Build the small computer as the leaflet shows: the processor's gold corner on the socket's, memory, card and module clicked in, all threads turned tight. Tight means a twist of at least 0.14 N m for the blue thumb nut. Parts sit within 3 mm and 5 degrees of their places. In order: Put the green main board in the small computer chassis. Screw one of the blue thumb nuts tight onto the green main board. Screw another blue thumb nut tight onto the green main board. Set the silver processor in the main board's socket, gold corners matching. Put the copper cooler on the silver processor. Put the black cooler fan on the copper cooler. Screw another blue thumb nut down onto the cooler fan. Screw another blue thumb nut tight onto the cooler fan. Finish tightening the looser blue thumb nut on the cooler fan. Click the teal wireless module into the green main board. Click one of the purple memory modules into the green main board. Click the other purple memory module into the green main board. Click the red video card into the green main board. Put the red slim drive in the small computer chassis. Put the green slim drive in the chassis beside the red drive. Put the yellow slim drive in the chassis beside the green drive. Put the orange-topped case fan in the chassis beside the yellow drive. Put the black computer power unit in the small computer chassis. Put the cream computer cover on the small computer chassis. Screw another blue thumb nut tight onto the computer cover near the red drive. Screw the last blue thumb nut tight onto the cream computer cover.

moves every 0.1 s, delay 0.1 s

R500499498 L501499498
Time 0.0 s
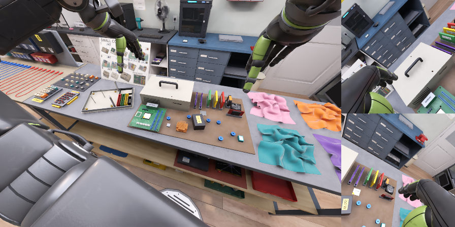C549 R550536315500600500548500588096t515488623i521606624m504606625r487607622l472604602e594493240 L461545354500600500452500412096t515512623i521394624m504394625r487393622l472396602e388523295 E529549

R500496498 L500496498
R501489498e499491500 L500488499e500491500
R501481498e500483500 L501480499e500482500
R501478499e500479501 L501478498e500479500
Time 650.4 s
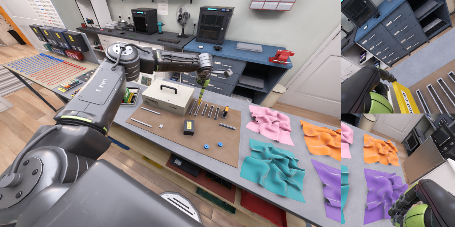C548 R640585244499600500589501546000t514543623i524550625m506551626r490541560l479540555e612561160 L539593384501600501465501406068t515509624i515398625m506455563r490457556l478458551e455533335 E528548

L453478510500496500500e462492498
L451485511499496500500e462495496
L449491511499496500500e463498495
L448496511500496501500e464501494
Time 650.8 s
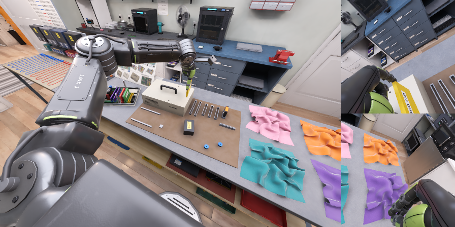C548 R640585244499600500589501546000t514543623i524550625m506551626r490541560l479540555e613561160 L519585388501600501471501404068t515509624i515398625m506455563r489457556l478458551e438530333 E528548

L448498511500496501500e464503492
L449499511500496500500e465505491
L449499511500496500500e467506490
L448499512500496500500e469507489
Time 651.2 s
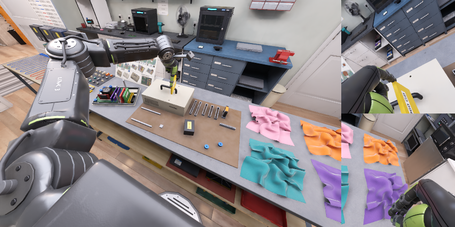C548 R640585244499600500589501546000t514543623i524550625m506551626r490541560l479540555e613561160 L496584393500600501477501403068t515509624i515398625m506455563r489457556l478458551e422532329 E528548

L449499511499496500500e472506488
L449499511499496500500e473507487
L449500511500495500500e475507487
L450503511500495501500e478507487
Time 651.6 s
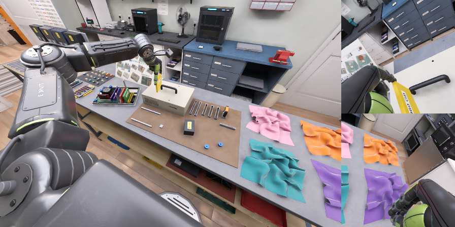C548 R640585244500600500589501546000t514543623i524550625m506551626r490541560l479540555e613561160 L474584399501600500483500401068t515509624i515398625m506455563r489457556l478458551e410536323 E528548

L450508511500496501500e480510488
L451513510500496500500e481509487
L453518510501496500500
L455521510501496500500
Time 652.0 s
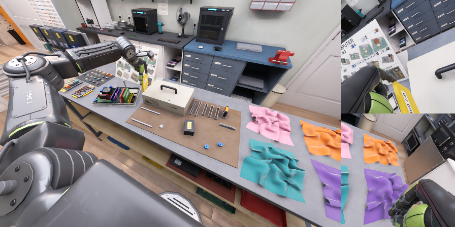C548 R640585244499600500589501546000t514543623i524550625m506551626r490541560l479540555e613561160 L452589404500600500490500401068t515509624i515398625m506455563r489457556l478458551e401540317 E528548

L456524509500496500500
L457525509500496500500
L459525509500497500500
L462525508500497500500
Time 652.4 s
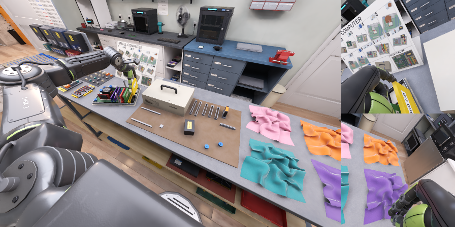C548 R640585244500600500589501546000t514543623i524550625m506551626r490541560l479540555e613561160 L432601408500600500495500400068t515509624i515398625m506455563r489457556l478458551e398544315 E528548

L475524504t501478503i500521503
L490521501
L498512499
hold
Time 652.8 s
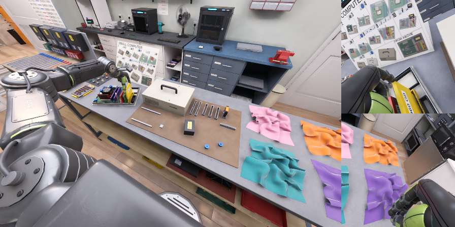C548 R640585244500600500589500546000t514543623i524550625m506551626r490541560l479540555e613561160 L423611410500600500497500400068t515509624i515398625m506455563r489457556l478458551e398547315 E528548

hold
hold
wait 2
L501498499
hold
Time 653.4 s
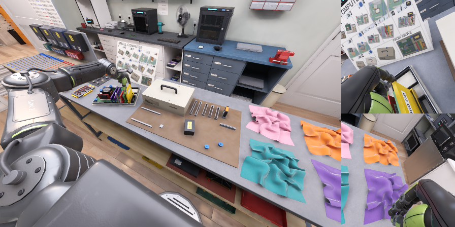C548 R640585244500600500589501546000t514543623i524550625m506551626r490541560l479540555e613561160 L423611410500600500498500400067t515509624i515398625m506455563r489457556l478458551e398547315 E528548

L501498499
hold
hold
L500503499501500500500
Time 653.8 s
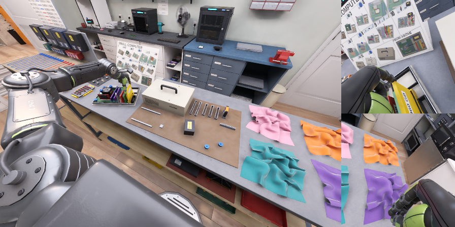C548 R640585244500600500589501546000t514543623i524550625m506551626r490541560l479540555e613561160 L424611410500600500497500400067t515509624i515398625m506455563r489457556l478458551e398547315 E528548

L500507499501501500500
L500507498
L500505498
hold
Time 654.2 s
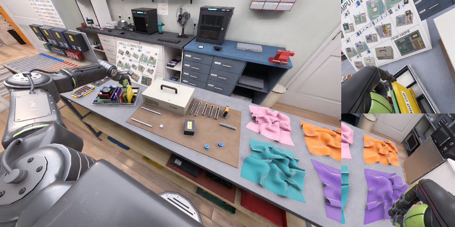C548 R640585244500600500589501546000t514543623i524550625m506551626r490541560l479540555e613561160 L424615410500600501497501400067t515509624i515398625m506455563r489457556l478458551e398548315 E528548

L500499499
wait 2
Lt500477503
hold
L499502499e502498501
L499508499e502499502
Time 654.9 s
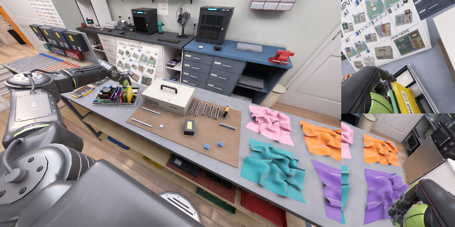C548 R640585244500600500589501546000t514543623i524550625m506551626r490541560l479540555e613560160 L424615410500600501497501400067t515509624i515398625m506455563r489457556l478458551e399548316 E528548

L500510499501500499500e502501501
L500509499
L500504499
hold
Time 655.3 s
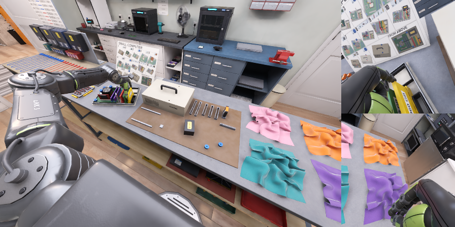C548 R640585244500600500589501546000t514543623i524550625m506551626r490541560l479540555e613561160 L424620410501600501496501400067t515509624i515398625m506455563r489457556l478458551e399548316 E528548

hold
Lt500483503i501516503
L499499499t500494501i500505501
Lt500501500i500499500
Lt500503499i500497499
Lt500504499i500496499
Lm500501505r500502504l501502502
Lt500501500i500499500m500500506r500501503l501503503
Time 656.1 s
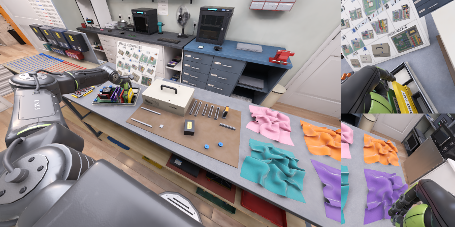C548 R640585244500600500589501546000t514543623i524550625m506551626r490541560l479540555e613561160 L424620410501600501497501400074t515513623i515393623m506455563r489457556l478458551e399548316 E528548

Lm500500506r500502507l500501504
Lt500499501i500501501m500500506r500501504l500501503
Lm500501505
L500497499m500501504r500500502l501500502
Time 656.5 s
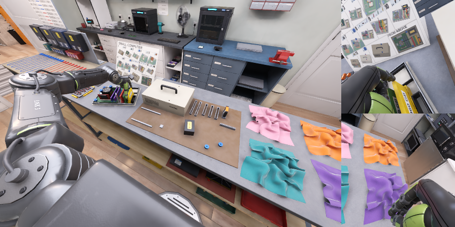C548 R640585244500600500589501546000t514543623i524550625m506551626r490541560l479540555e613561160 L424620410501600501497501400073t515512623i515394623m506456571r490459562l478461555e399548316 E528548

L501487499l501500502
L504476498r500500502
L515472496500501500500r500500502l500500502
L528473494
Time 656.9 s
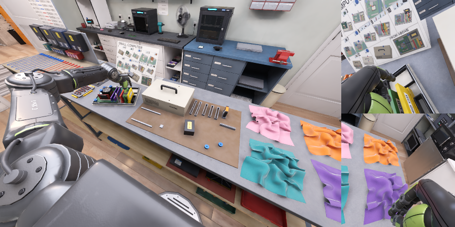C548 R640585244500600500589501546000t514543623i524550625m506551626r490541560l479540555e613561160 L425613410501600502497502400072t515513623i515394623m506457574r490459564l479461558e398547315 E528548

L536478492500502501500l500500502
L536485492r500501501
L529491494500501500500
L520494496
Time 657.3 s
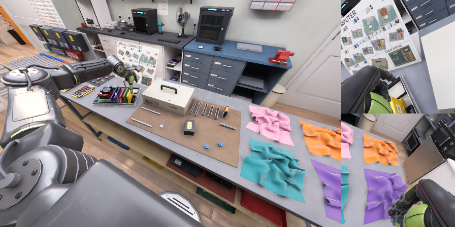C548 R640585244500600500589501546000t514543623i524550625m506551626r490541560l479540555e613561160 L440605407500600502494502400072t515513623i515394623m506457574r490460566l478461560e400545317 E528548

L510497497
L503498498500501500500
hold
hold
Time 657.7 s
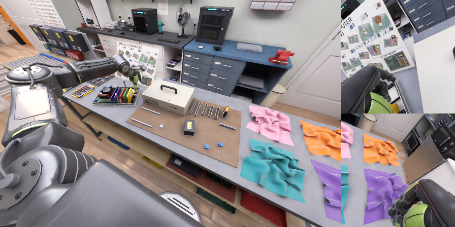C548 R640585244500600500589501546000t514543623i524550625m506551626r490541560l479540555e613561160 L444605406500600502493502400072t515513623i515394623m506457574r490460566l478461560e401544318 E528548

L499499499
hold
hold
L499500499
hold
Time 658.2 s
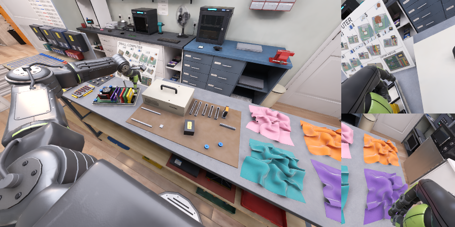C548 R640585244500600500589501546000t514543623i524550625m506551626r490541560l479540555e613561160 L444605406500600502493502400072t515513623i515394623m506457574r490460566l478461560e401544318 E528548

hold
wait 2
B500500494
B499500479
B498499461
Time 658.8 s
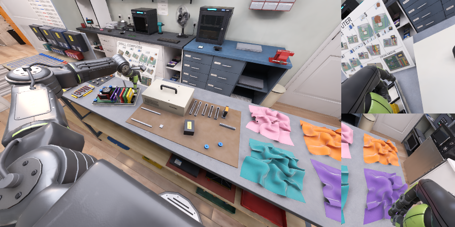C548 R640585244500600500589501546000t514543623i524550625m506551626r490541560l479540555e612561159 L444605406500600502493502400072t515513623i515394623m506457574r490460566l478461560e402544319 E528548

B498499451
L500497498500500500500 B498499453
B499499464
L499499499 B500499482
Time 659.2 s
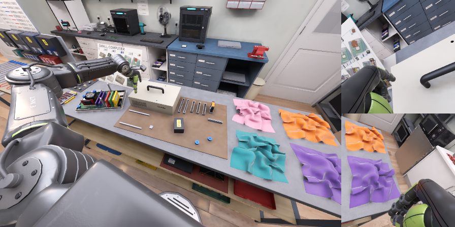C548 R640585244500600500589501546000t514543623i524550625m506551626r490541560l479540555e612561159 L444605406500600501493501400072t515513623i515394623m506457574r490460566l478461560e402544319 E528548

hold
hold
hold
hold
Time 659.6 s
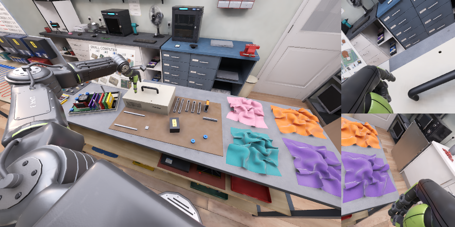C548 R640585244500600500589501546000t514543623i524550625m506551626r490541560l479540555e613561160 L444605406500600501493501400072t515513623i515394623m506457574r490460566l478461560e401544317 E528548

hold
hold
hold
hold
hold
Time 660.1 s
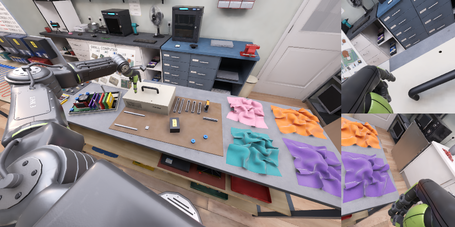C548 R640585244500600500589501546000t514543623i524550625m506551626r490541560l479540555e613561160 L444605406500600501493501400072t515513623i515394623m506457574r490460566l478461560e401544317 E528548

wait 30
L516499496500501500500t500489502i500512502
L534500493
L546501491500502500500t500490501
L550501489500503500500t500494500i500506500
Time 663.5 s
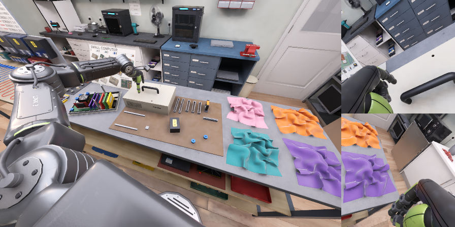C548 R640585244500600500589500546000t514543623i524550625m506551626r490541560l479540555e613561160 L454605405500600501492501400058t515503624i515405625m506457574r490460566l478461560e406544321 E528548

L551501489500503500500t500495500e525494516
L552501489500502500500t500495501i500505501
L552501489500502500500t500498500i500501500
L551502489500502500500
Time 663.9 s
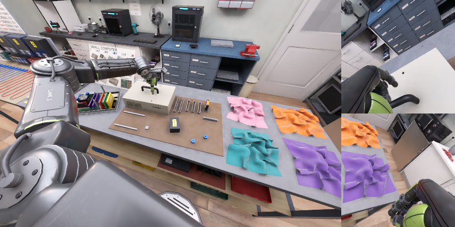C548 R640585244500600500589501546000t514543623i524550625m506551626r490541560l479540555e613561160 L477606400500600501488501401048t515497625i515410626m506457574r490460566l478461560e417542328 E528548

L551501490500503500500
L552501490500503500500e538496513
L551501490500502500500
L551501490500502500500
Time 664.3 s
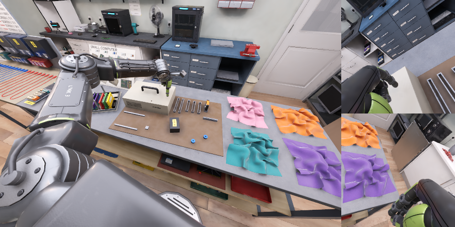C548 R640585244500600500589501546000t514543623i524550625m506551626r490541560l479540555e613561160 L500607396500600501484501401049t515497624i515410625m506457574r490460566l478461560e433541334 E528548

L551502489500503500500
L552501489500503499500
L551501489500503499500e544501502
L550501490500502500500
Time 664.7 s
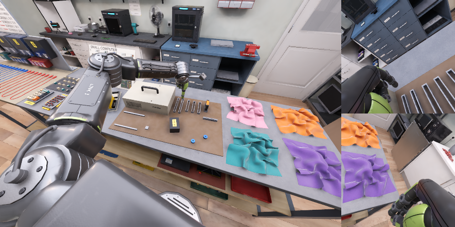C548 R640585244499600500589501546000t514543623i524550625m506551626r490541560l479540555e613561160 L524608392500600500480500402049t515497624i515410625m506457574r490460566l478461560e452543336 E528548

L551500490500502500500
L551501490500503500500
L550502490501503500500
L546504490501502499500e546508486
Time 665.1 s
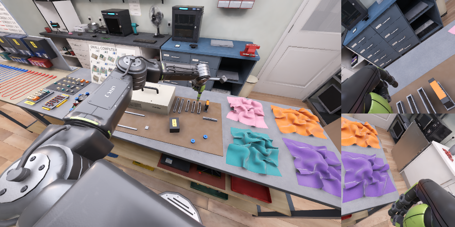C548 R640585244499600500589501546000t514543623i524550625m506551626r490541560l479540555e612561160 L547609388500600500476499403049t515497624i515410625m506457574r490460566l478461560e473546333 E528548

L529511493
L511517497
L501513500
hold
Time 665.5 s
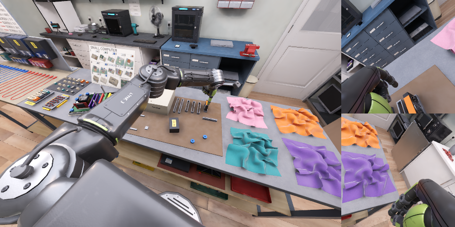C548 R640586244499600500589501546000t514543623i524550625m506551626r490541560l479540555e612561160 L558615385500600500475500403049t515497624i515410625m506457574r490460566l478461560e482551330 E528548

hold
L498498499500501500500
hold
hold
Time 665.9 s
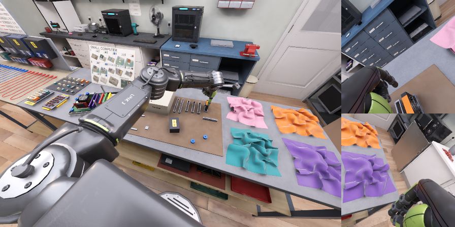C548 R640586244499600500589501546000t514543623i524550625m506551626r490541560l479540555e612561160 L558616386500600500474500403049t515497624i515410625m506457574r490460566l478461560e482551330 E528548

hold
hold
L498499500
L498498500
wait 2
L498499500
hold
L498505499
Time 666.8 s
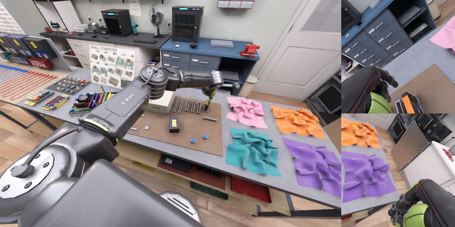C548 R640586244499600500589501546000t514543623i524550625m506551626r490541560l479540555e612561160 L558615386500600500474500403049t515497624i515410625m506457574r490460566l478461560e482551330 E528548

L499515499500499500500
L499519499
L498516499
L498509499
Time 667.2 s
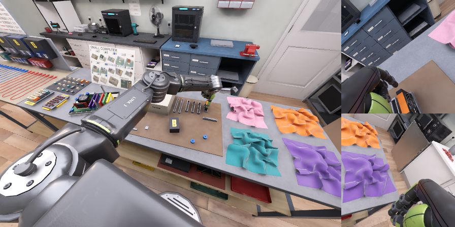C548 R640586244499600500589501546000t514543623i524550625m506551626r490541560l479540555e612561160 L558623386500600500475500403049t515497624i515410625m506457574r490460566l478461560e483555329 E528548

hold
L499500499
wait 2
L499498500
Lt500494500i500506500
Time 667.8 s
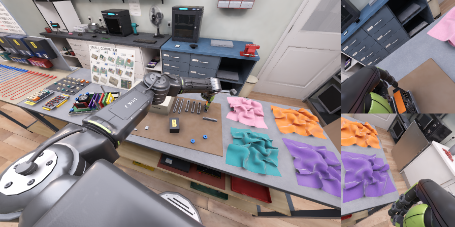C548 R640586244499600500589501546000t514543623i524550625m506551626r490541560l479540555e612561160 L558624386500600500475500403049t515497624i515410625m506457574r490460566l478461560e484556329 E528548

hold
Li500506500
Lt500495500i500506500
Li500505500
